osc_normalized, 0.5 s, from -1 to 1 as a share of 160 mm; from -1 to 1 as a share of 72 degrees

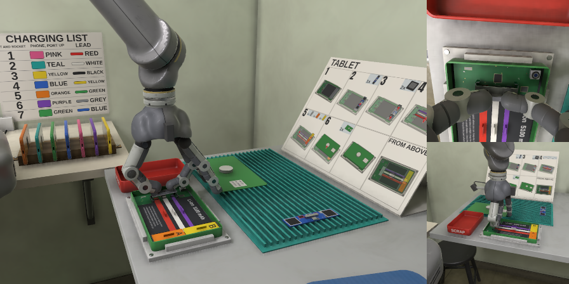R 416 -214 836, 0 0 -100, 99 -17 0, 9, tips 0 -19 159, 30 104 173, 0 14 161, -30 102 174. Camera 146 -830 1152, 51 81 -31, 85 -53 0

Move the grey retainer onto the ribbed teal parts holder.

[0.000, -0.001, 0.068, 0.000, 0.000, 0.000, 1.00, 0.000, 0.000, 0.000, 0.000, 0.000, 0.000, 0.000, 0.000, 0.000, 0.000, 0.000, 0.000]
